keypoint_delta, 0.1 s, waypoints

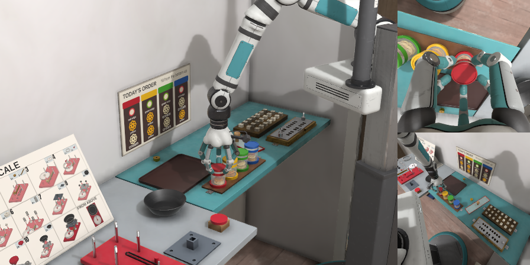R 63 890 1774, 0 100 0, -96 0 -27, 60, tips 0 -37 147, 36 -12 146, 23 32 146, -23 31 146, -35 -11 146. Base. Camera 971, 0 40 92, 100 1 0

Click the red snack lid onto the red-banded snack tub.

R499500500505500502496500499t500498500i503499500m501501500r500502500l497499500 B500500500
